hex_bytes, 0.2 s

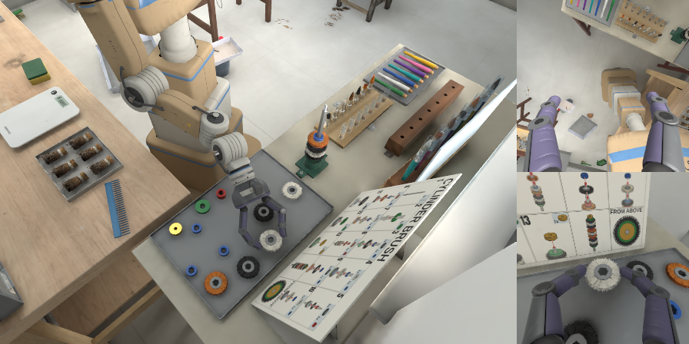R 32 758 313, 41 50 -76, -88 0 -48, 50, tips 0 -33 146, 0 33 146. L 197 325 1036, 0 100 0, -37 0 -93, 126, tips 0 75 146, 0 -74 147. Base. Camera 804, 0 83 55, 100 -1 0

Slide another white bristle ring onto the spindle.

8EB6DF68B8CD81377CB948008008008008008007FD8017FE800800800000800800800800800800800800800
